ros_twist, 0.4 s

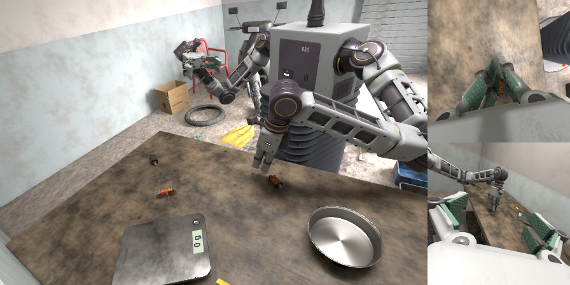R 499 -95 1171, 7 99 -15, 100 -6 4, 112. L 535 270 965, 9 -23 -97, -86 -51 5, 9. Camera 889 673 1415, -37 -74 -56, -85 51 -11

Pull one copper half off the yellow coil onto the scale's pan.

right_twist: {linear: {x: 0.000, y: 0.000, z: 0.000}, angular: {x: 0.00, y: 0.00, z: 0.00}}
right_gripper: {position: 0.112}
left_twist: {linear: {x: -0.014, y: 0.028, z: 0.015}, angular: {x: 0.20, y: 0.22, z: 0.60}}
left_gripper: {position: 0.023}
